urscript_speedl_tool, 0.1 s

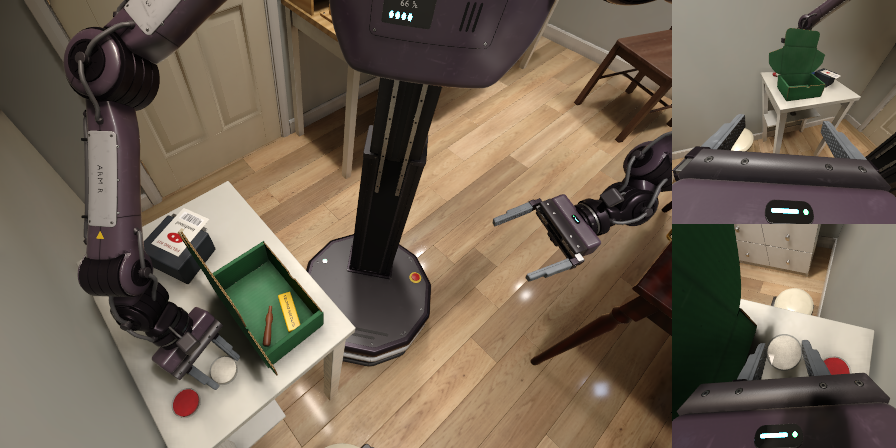R -197 739 167, 49 83 -29, -51 0 -86, 50. L 351 582 351, -91 33 -26, -28 -4 96, 110. Base. Camera 801, 2 83 56, 100 -3 0

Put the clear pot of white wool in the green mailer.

speedl(in_tool([-0.002, -0.007, -0.034, 0.00, 0.00, 0.00]), a=5) # right
rq_move(148) # right
speedl(in_tool([0.000, 0.000, 0.000, 0.00, 0.00, 0.00]), a=5) # left
rq_move(0) # left
set_base([0.000, 0.000, 0.00])
